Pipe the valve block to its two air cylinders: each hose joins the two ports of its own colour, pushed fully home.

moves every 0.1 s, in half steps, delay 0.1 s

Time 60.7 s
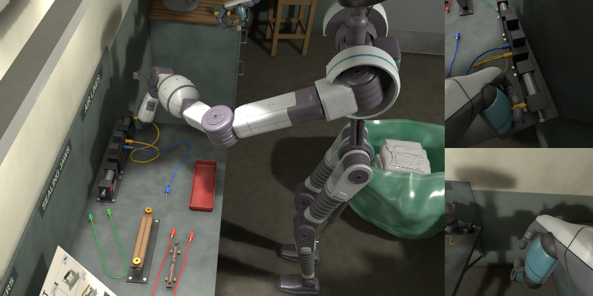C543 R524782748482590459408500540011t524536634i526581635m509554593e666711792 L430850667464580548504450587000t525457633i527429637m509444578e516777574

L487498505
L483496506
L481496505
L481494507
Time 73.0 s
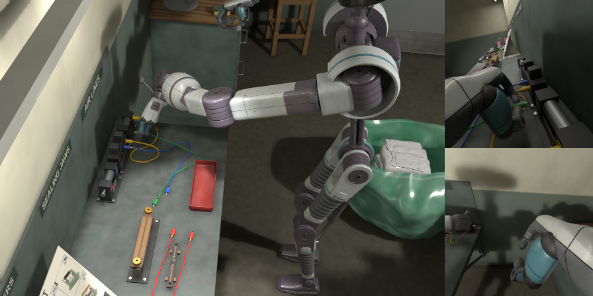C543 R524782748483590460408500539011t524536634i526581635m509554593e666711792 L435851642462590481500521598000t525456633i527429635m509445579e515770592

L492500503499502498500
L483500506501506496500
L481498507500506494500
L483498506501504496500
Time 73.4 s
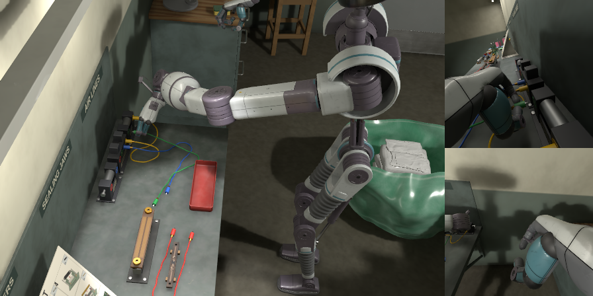C543 R524782748483590460408500539011t524536634i526581635m509554593e666711792 L432851643463591482503521598000t525456633i527429635m509445579e515770593

L486500503499502498500
L489500500
L492500501500502500500
L492500501
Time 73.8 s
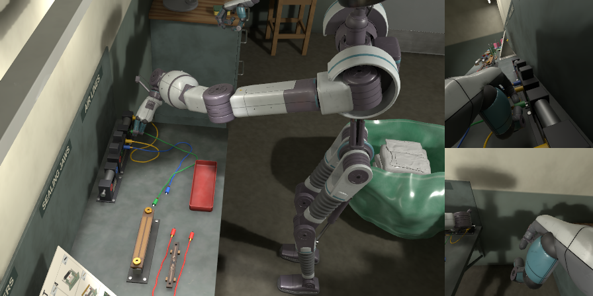C543 R524782748483590460408500539011t524536634i526581635m509554593e666711792 L430851643465592482505521598000t525456633i527429635m509445579e516769596

hold
hold
hold
L493500505
L489500506
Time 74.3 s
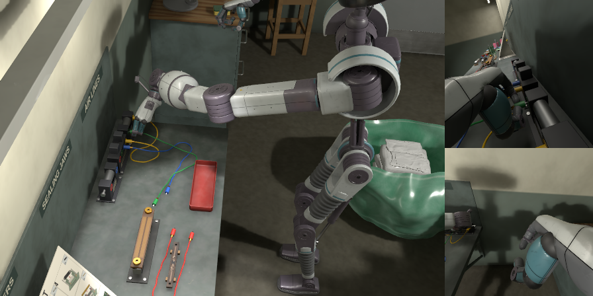C543 R524781748483590460408500539011t524536634i526581635m509554593e666711792 L429851643464592482505521598000t524456633i527429635m509445579e516769596

L488500507
L486500507
L484500508
L482502509
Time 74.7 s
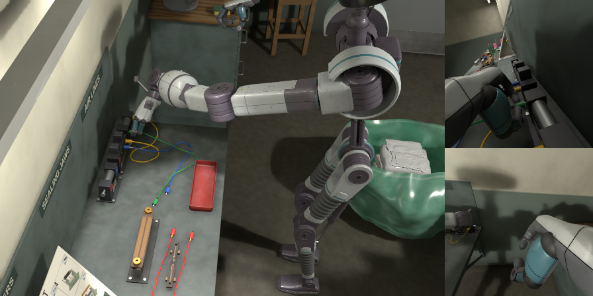C543 R524781748483590460408500539011t524536634i526581635m509554593e666711792 L428851644465592482504521598000t524455632i527428636m509445579e516770599

L478502510
L481502511e508508523
hold
hold
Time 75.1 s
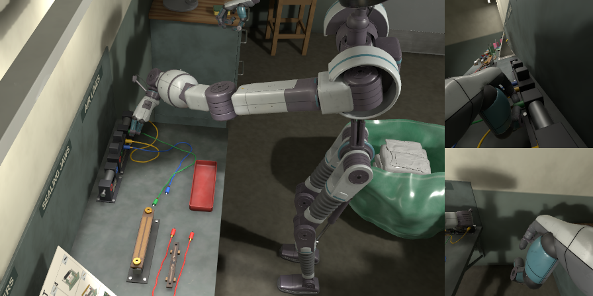C543 R524781748483590460408500539011t524536634i526581635m509554593e666711792 L427851644464592482504521598000t522454632i527428636m509445579e517771600

hold
hold
L490502508t505481488i505522486
L494502506t502493497i502509496
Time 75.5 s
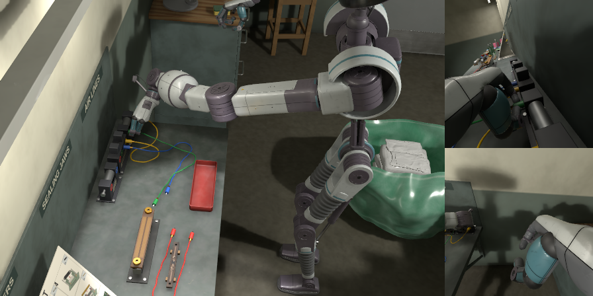C543 R524781748483590460408500539011t524536634i526581635m509554593e666711792 L427851644464592482504521598000t522454632i527428636m509445579e517771600

L496502506t500501500i500501500
L498502505i500499500
Lt500501500
Lt500502500i500500499
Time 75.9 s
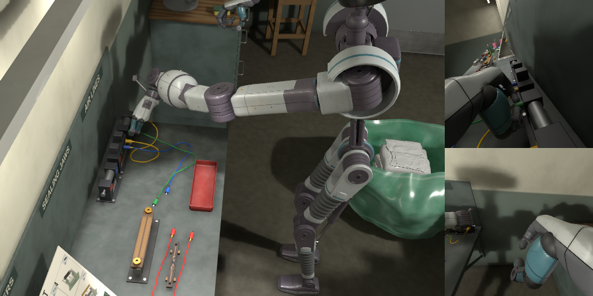C543 R524782748483590460408500539011t524536634i526581635m509554593e666711792 L426851644464592482505521598000t522455632i526425636m509445579e517771599

Lt500504500i500499499
Lt501507500i500495499m500501504
Lt501507501i499493500m500500507
Lt502505501i499494500m500500507
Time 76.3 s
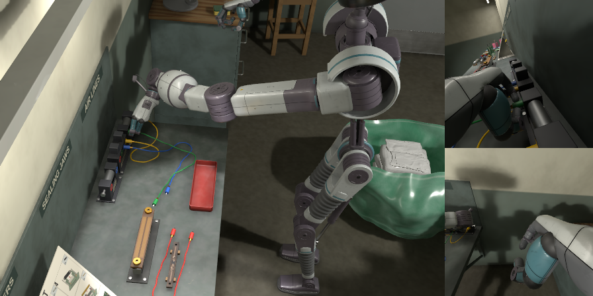C543 R524782748483590460408500539011t524536634i526581635m509554593e666711792 L426851644464592482505521598008t523461632i526420635m509446583e517771600

L502496499i499498500m500500508
L513484502i500501500m500500507
L527472503
L534464500
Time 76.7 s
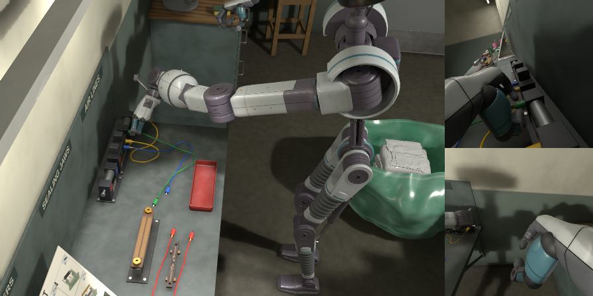C543 R524782748483590460408500539011t524536634i526581635m509554593e666711792 L428849645464592482505521598011t524464633i526418635m509446591e516770598

L538460493500504500500i500501500
L540452471502512499500
L544444446504520501500e479468365
L547440425504526501500e485458346
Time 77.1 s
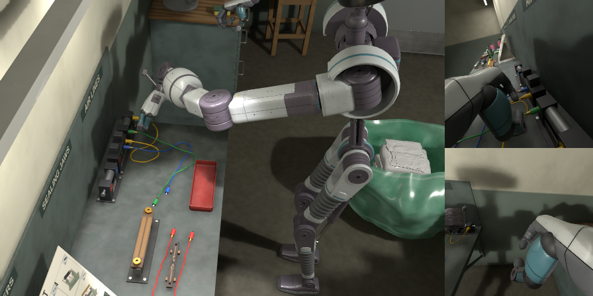C543 R524782749483590459408500539011t524536634i526581635m509554593e666711792 L437840641462592485511520597011t524464633i526419635m509445592e513767584

L549440418504530501500e497454344
L549440418506530498500e506454347
L548438421506530498500e517452353
L550440420504532499500e527452358
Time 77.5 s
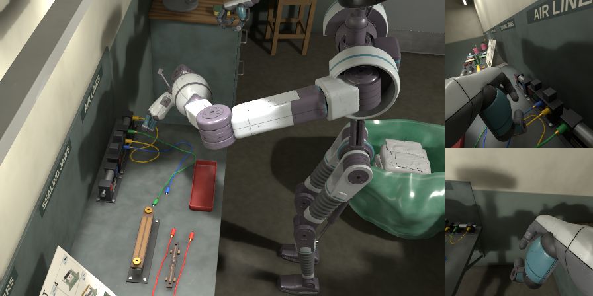C543 R524782748483590460408500539011t524536634i526581635m509554593e666711792 L447827625460591498532517593011t524464633i526419635m509445592e511758551

L547436419504532499500e537448361
L549440417506530498500e548450363
L548442415506530498500e559450364
L546442415506532498500e573452365
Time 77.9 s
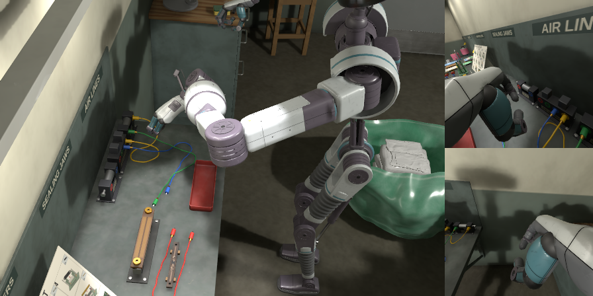C543 R524782748483590460408500539011t524536634i526581635m509554593e666711792 L458812606461591512555513582011t524464633i526420635m509445592e522745514

L548448415506532498500e586456367
L547448413506532498500e600458370
L546452411505532496500e614462374
L544452410505532496500e627466380
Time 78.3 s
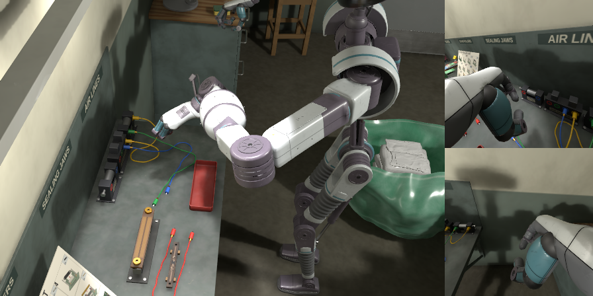C543 R524782748483590459408500539011t524536634i526581635m509554593e666711792 L467803591466591522571510569011t524464633i526420635m509445592e536738493

L543454408506532498500e639470390
L545460407506532498500e651476399
L544462405506532498500e658482413
L544466403505532496500e662484424
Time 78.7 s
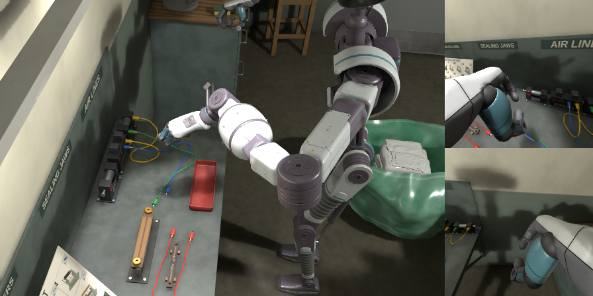C543 R524782748483590460408500539011t524536634i526581635m509554593e666711792 L477794572474591532586507551011t524464633i526420635m509445592e564732469

L541468402505532496500
L541470402505532496500
L539470403505530496500
L537472408505528496500
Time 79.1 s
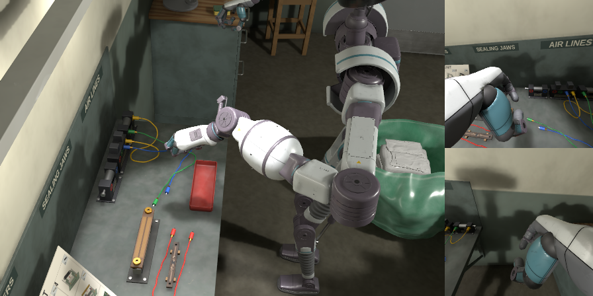C543 R524782748483590460408500539011t524536634i526581635m509554593e666711792 L487786549486590540596503527011t524464633i526420635m509445592e604729454

L533476420504526494500
L523480441503520497500
L514488461501512497500
L506494481
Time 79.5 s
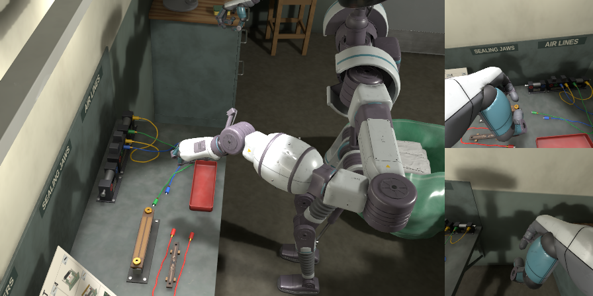C543 R524782748483590460408500539011t524536634i526581635m509554593e666711792 L493782536494590543599501513011t524464633i526420635m509445592e620729452

L500498494500502500500
hold
hold
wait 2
L500502500
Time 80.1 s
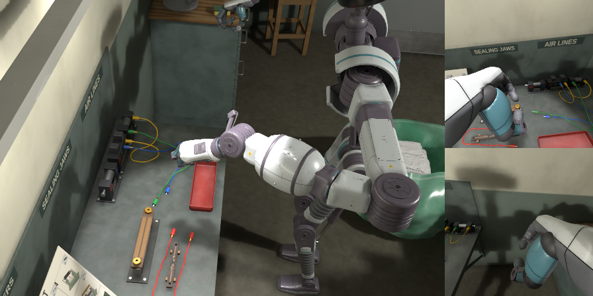C543 R524782748483590460408500539011t524536634i526581635m509554593e666711792 L493781535494590543599501512011t524464633i526420635m509445592e620729452

L502502499
hold
hold
hold
B500501501
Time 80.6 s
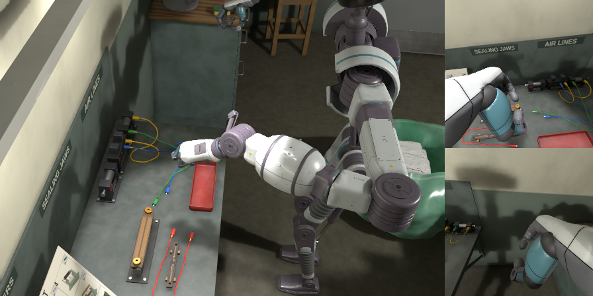C543 R524782748483590460408500539011t524536634i526581635m509554593e666711792 L493782535494590543599501512011t524464633i526420635m509445592e621729452

B500505503
B501510507
L499502496 B501516511
L498504494502500499500 B501521514
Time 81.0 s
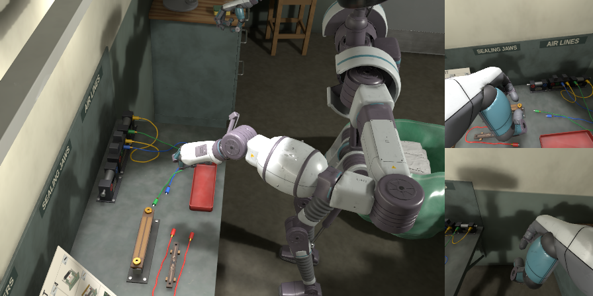C543 R521782743483590459407500538011t524536634i526581635m509554593e662711789 L494781529493590543599501514011t524464633i526420635m509445592e623729448

B501526517
B501529520
B501532522
B501535523
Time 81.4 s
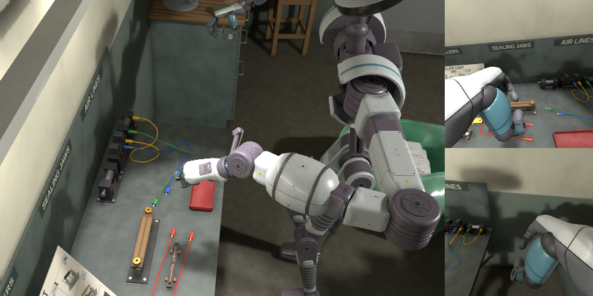C543 R512782724486590458405500532011t524536634i526581635m509554593e650711778 L498782508491590543598500520011t524464633i526420635m509445592e631729435

B501536524
B501537524
B501536524
B500535524
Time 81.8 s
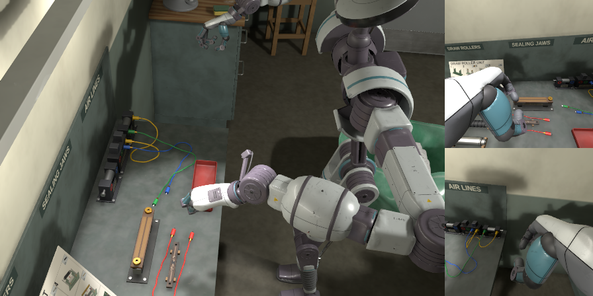C543 R504782702489590458403500526011t524536634i526581635m509554593e640711767 L503782486488590543597500526011t524464633i526420635m509445592e639729423

B500533523
L501498502 B501531521
B501527518
B501523515
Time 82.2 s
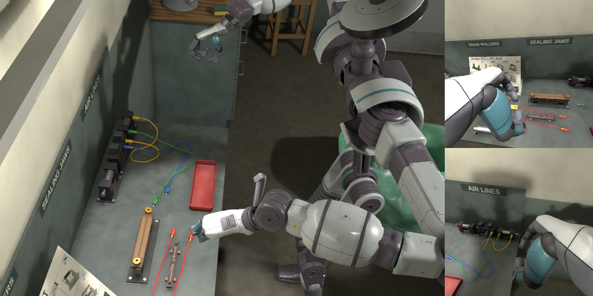C543 R496781676492590457402500519011t524536634i526581635m509554593e626711750 L511782461485590542595500533011t524464633i526420635m509445592e653729407

B501518512
B501513508
B500507505
hold
